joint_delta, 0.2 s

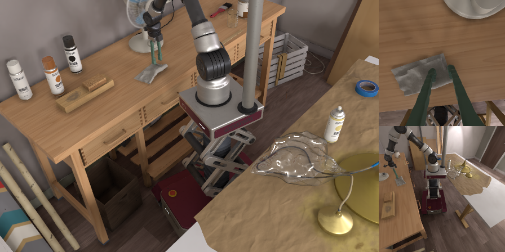R joints 97 42 16 107 -18 33 -1, 83 -504 905, 0 -1 -100, -93 -36 0, 32. Torso joints 237. Camera 789 1157 2111, -34 -64 -69, -87 50 -3

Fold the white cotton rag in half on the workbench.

R450488464509549491616497
